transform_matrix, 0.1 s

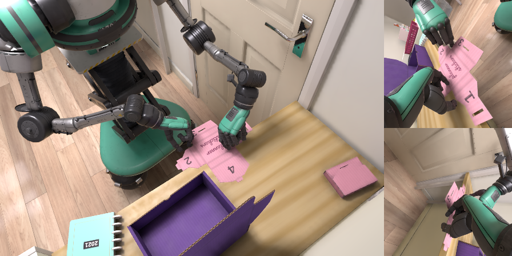R 500 -14 6, 52 -14 -84, 15 99 -7, 8, tips 15 30 124, 15 64 125, 6 43 74, -10 40 66, -21 39 60. L 611 117 19, 38 3 -92, 16 98 9, 28, tips 15 -17 124, 15 -76 125, 6 -44 74, -10 -41 66, -22 -39 59. Base. Camera 909 -230 792, -47 30 -83, 64 77 -9
right matrix: -0.841 0.153 0.519 0.500 0.095 0.986 -0.137 -0.014 -0.533 -0.066 -0.844 0.006; gripper: 0.008; thumb: 0.015 0.030 0.124; index: 0.015 0.064 0.125; middle: 0.006 0.043 0.074; ring: -0.010 0.040 0.066; little: -0.021 0.039 0.060
left matrix: -0.911 0.162 0.380 0.611 0.185 0.982 0.026 0.117 -0.369 0.094 -0.925 0.019; gripper: 0.028; thumb: 0.015 -0.017 0.124; index: 0.015 -0.076 0.125; middle: 0.006 -0.044 0.074; ring: -0.010 -0.041 0.066; little: -0.022 -0.039 0.059
base: 0.000 0.000 0.000

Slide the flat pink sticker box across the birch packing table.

right matrix: -0.842 0.153 0.518 0.501 0.095 0.986 -0.137 -0.014 -0.532 -0.066 -0.844 0.006; gripper: 0.009; thumb: 0.015 0.031 0.125; middle: 0.006 0.044 0.074
left matrix: -0.913 0.161 0.375 0.611 0.188 0.982 0.036 0.117 -0.362 0.103 -0.926 0.012; gripper: 0.031; index: 0.016 -0.082 0.126; middle: 0.006 -0.044 0.075; ring: -0.010 -0.040 0.067; little: -0.021 -0.039 0.059
